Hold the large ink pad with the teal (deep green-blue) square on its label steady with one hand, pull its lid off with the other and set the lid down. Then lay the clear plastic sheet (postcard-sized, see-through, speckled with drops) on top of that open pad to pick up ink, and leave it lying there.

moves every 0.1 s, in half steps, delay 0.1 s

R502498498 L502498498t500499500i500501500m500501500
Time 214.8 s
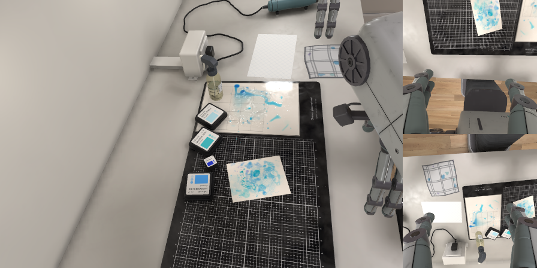C553 R555598398500600500478500403126t500425646i512574647m488574647e625573451 L552605303500600500522500597126t500575645i512426647m488426647e561572213

R490504491500494500500t500506500i500494500m500494500 L496496496502500498500t500494500i500506500m500506500
R469512482500486500500t500512500i500489500m500489500 L488496491508498496500t500488500i500512500m500512500
R444524469500476500500i500489500m500489500 L477496483512498495500t500488500i500512500m500512500
R420536455500468500500t500510499i500490499m500490499 L467494476516498493500t500490500i500511500m500511500
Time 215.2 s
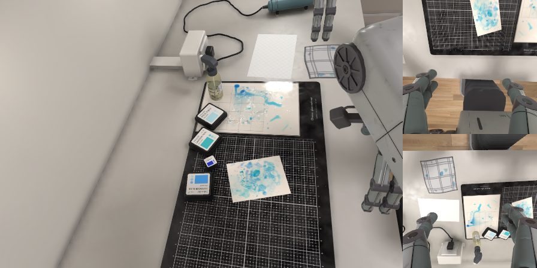C553 R548600395500600500487500401111t500435646i512564647m488564647e619573448 L549605302502600505521495598111t500565646i512437647m488437647e561575210

R411542451500462500500t500507500i500489500m500489500 L463492474519496491500t500493500i500511500m500511500
R407542448500460502500t500506500i500491500m500491500 L463492474521496491500t500495500i500504500m500504500
R409540449500460502500t500505500i500495500m500495500 L463494476521496491500t500495500i500504500m500504500
R411540451500462502500t500501500i500499500m500499500e423506439 L463492476521496491500t500499500i500500499m500500499
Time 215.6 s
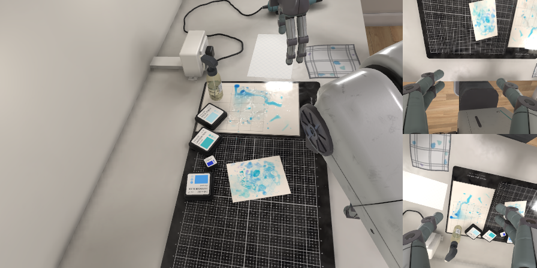C553 R529610385501600500514500401093t500443646i512554647m488554647e603574439 L541604297509598518518480596095t500557646i512445647m488445647e562582203

R409544451500460502500t500503501i500494500m500494500 L463494476521496491500t500497501i500507500m500507500
R409542451500460502500t500499500i500499500m500499500 L463494476521496491500t500501500i500502500m500502500
R409544451500460502500t500503500 L463494476521498491500t500498499
R407544450500462502500t500511500i500493500m500493500 L461492476521498491500t500489499i500508500m500508500
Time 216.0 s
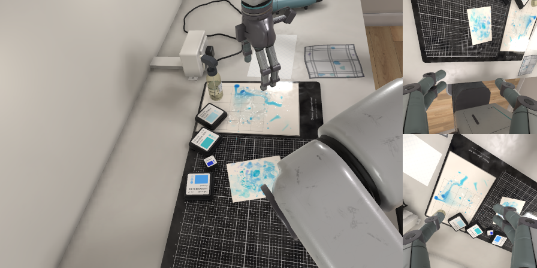C553 R510619375501600500541500409090t500444646i512551647m488551647e588577425 L533603292515593532514466593091t500556646i512448647m488448647e564588197

R409542453500462502500t500503500i500501500m500501500 L463492476521496491500t500498499i500499500m500499500
R411542453500462502500t500505500i500496500m500496500 L465494478521496491500t500496500i500504500m500504500
R412540455500462502500t500496499i500504500m500504500 L467494478521496491500t500503500i500496500m500496500
R416540457500464502500 L467494480518498493500t500502500
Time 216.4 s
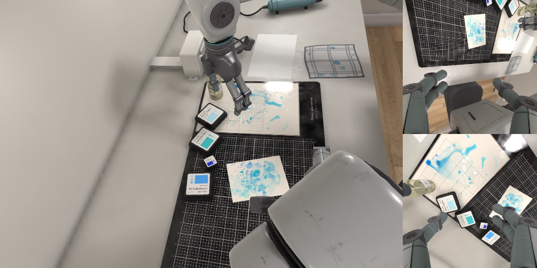C553 R491628365501600500564499423082t500450646i512549647m488549647e575584406 L526602288520586546509452587083t500551646i512451647m488451647e566593194

R430536464500468504500 L469494482516498493500
R449530473500476504500t500499500 L475494485514496493500e500510498
R465524484500484502500 L479494487512496495500e500506498
R477522489500488502500 L479492487512498495500
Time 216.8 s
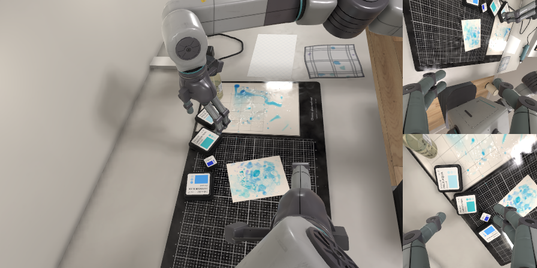C553 R478635358501600500577499436088t500447645i512552647m488552647e568593385 L519602284523580556505442581087t500553646i512448647m488448647e567596192

R488524491500492502500 L477494487512498495500
R498524498502496502500 L477496487512498495500
R506522500 L483496489510498495500
R510514503 L490496493508498496500
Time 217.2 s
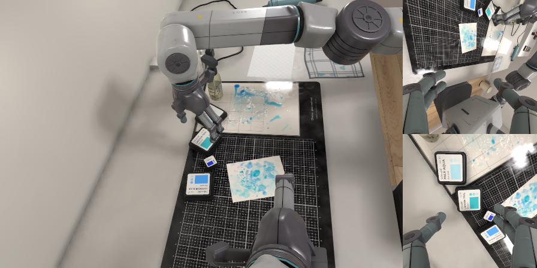C553 R475641357500600501579500439088t500447646i512552647m488552647e567598377 L515601282525574562501435576087t500553645i512448647m488448647e567598192

L496496498
hold
hold
hold
hold
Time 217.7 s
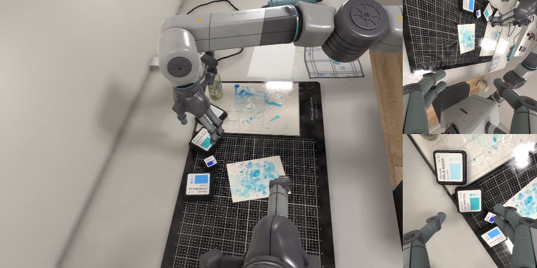C553 R475642357500600501579500439088t500447646i512552647m488552647e567598378 L514601281525573564500434575087t500553645i512448647m488448647e567598191

hold
L506494504
hold
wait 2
R512512505
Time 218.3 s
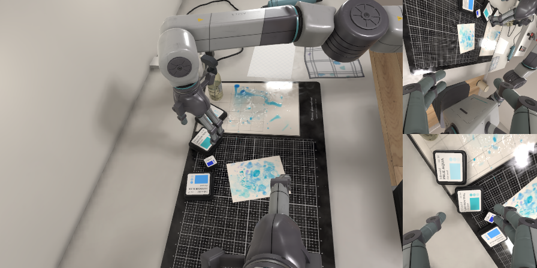C553 R475642357500600501579500439088t500447646i512552647m488552647e567598379 L514601281525573564500434575087t500553645i512448647m488448647e567598191

R516530507498500500500
R518546509 L504496502
R517552511498500500500e498514536
R514548507e499516518
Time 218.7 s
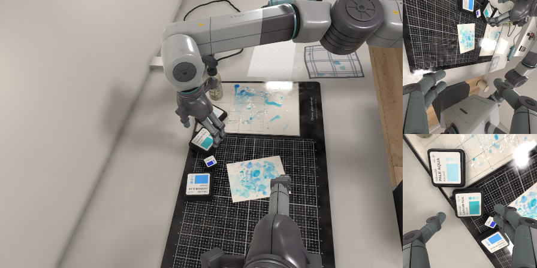C553 R477649358500600500579500439088t500447646i512552647m488552647e567598389 L514601282525573564500434575087t500553645i512448647m488448647e567598191

R510536505e498516504 L502496500
R508528500
R504520502
R504508502
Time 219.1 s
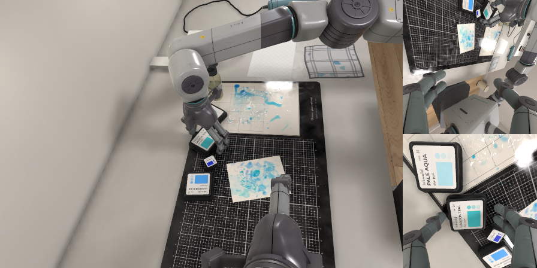C553 R478657358500600500579499439088t500447646i512552647m488552647e567600391 L514601281525573564500434575087t500553645i512448647m488448647e567598191

hold
hold
Rt500507500i500495500m500495500
Rt500512500i500490500m500490500
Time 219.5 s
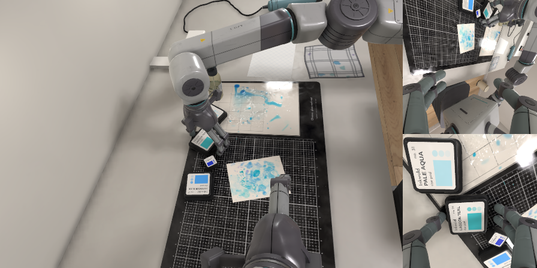C553 R478657358500600499579499439086t500448646i512551647m488551647e567600391 L514600281525573564500434575087t500553645i512448647m488448647e567598191

Rt500512500i500489500m500489500
Ri500489500m500489500
Rt500494500i500500499m500500499
R506498502t500505500i500494500m500493500
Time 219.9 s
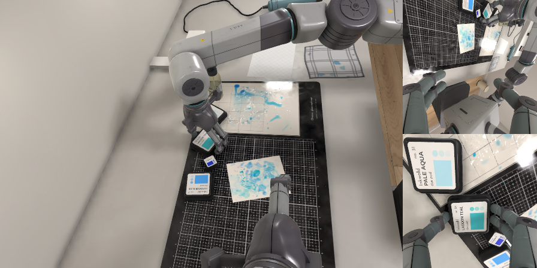C553 R478657358500600499579499439072t500454646i512544647m488543647e567600391 L514600281525573564500434575087t500553645i512448647m488448647e567598191

Rt500518498i500487499m500487499
Rt500527496i500482498m500481498
Ri500482498
Rt500529494i500478496m500477496
Ri500477496
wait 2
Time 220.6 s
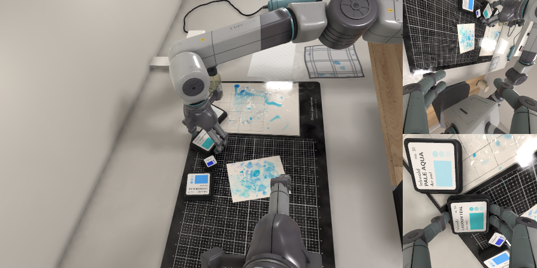C553 R478657358500600500579500439069t500456645i512542647m488542647e567600392 L514600281525573564500434575087t500553645i512448647m488448647e567598191

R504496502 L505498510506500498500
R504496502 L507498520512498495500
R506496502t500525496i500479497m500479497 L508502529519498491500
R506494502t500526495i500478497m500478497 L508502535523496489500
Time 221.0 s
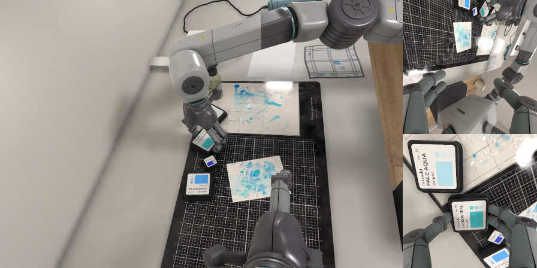C553 R478656358500600499579499439062t500459645i512539646m488539646e567599391 L515601285527567569497428570087t500553645i512448647m488448647e567600191

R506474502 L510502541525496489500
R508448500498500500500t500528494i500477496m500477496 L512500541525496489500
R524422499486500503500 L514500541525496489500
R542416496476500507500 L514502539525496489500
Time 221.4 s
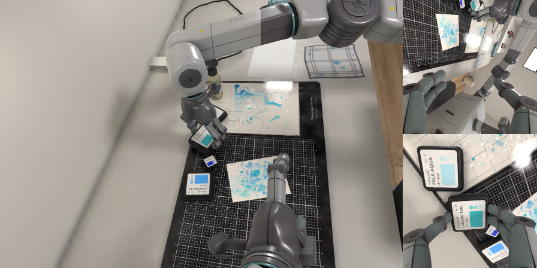C553 R479648358500600496579497439060t500460645i512538646m488538647e568595393 L517601293530552580489418556088t500553645i512448647m488448647e568604189

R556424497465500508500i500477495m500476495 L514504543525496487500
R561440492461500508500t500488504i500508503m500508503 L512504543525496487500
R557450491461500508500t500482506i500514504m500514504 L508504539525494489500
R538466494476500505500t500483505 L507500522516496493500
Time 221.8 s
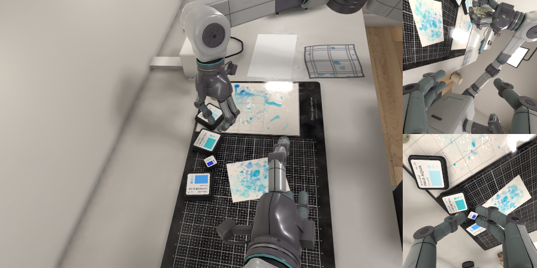C553 R490635356494596472580488441033t500474644i512525646m488525646e577590416 L519602301531534589481411541088t500553645i512448647m488448647e569609188

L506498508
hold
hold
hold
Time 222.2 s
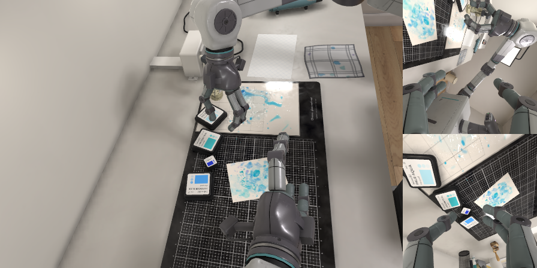C553 R491633355493594468580486442047t500467646i512532647m488531647e578591419 L519602302531531590479410538088t500553645i512448647m488448647e569610188

hold
R496500502506496500500t500496500i500504500m500504500
R486504503512494499500t500491500i500509500m500510500
R474510502520490497500t500486500i500515500m500515500
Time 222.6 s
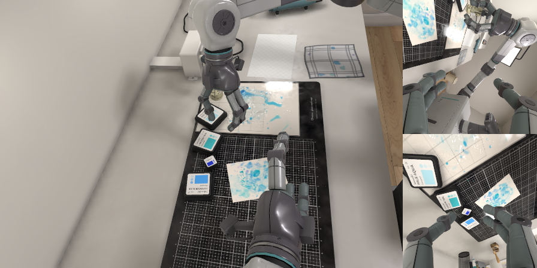C553 R490634356494596471581488443053t500464646i512535647m488535647e577590416 L519602302531531590479410538088t500553645i512448647m488448647e569610188

R468512506526486498500t500483500i500517500m500517500
R466514504528484498500i500513500m500513500
R466514506528486498500
R472516506524488499500
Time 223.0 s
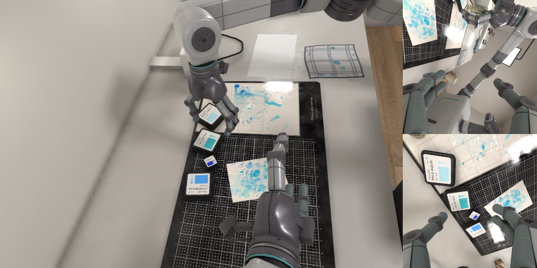C553 R482637357499599489586495450085t500448646i512551647m488551647e570591399 L519602302531531590479410538088t500553645i512448647m488448647e569610188

R480514505520490499500
R490514503512494501500
R496516502508496500500
R500514504
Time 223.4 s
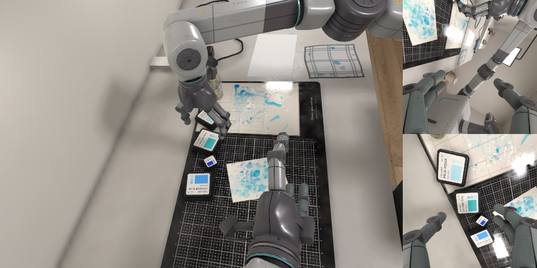C553 R479641358500600499589500454087t500447646i512551647m488552647e568593389 L519602302531531590479410538088t500553645i512448647m488448647e569610188

R504510502
R506504502
hold
hold
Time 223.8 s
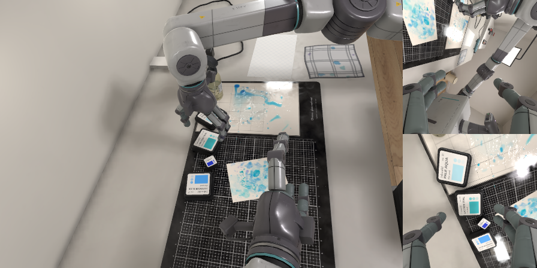C553 R478642358500600500589500455087t500447646i512551647m488552647e568594389 L519602302531531590479410538088t500553645i512448647m488448647e569610188

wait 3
R510496503
hold
R510494505
hold
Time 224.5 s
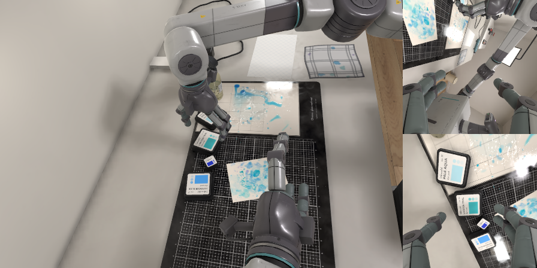C553 R479642358500600500589500454087t500447646i512551647m488552647e568593390 L519602302531531590479410538088t500553645i512448647m488448647e569610188

hold
hold
R504512500
R504526502
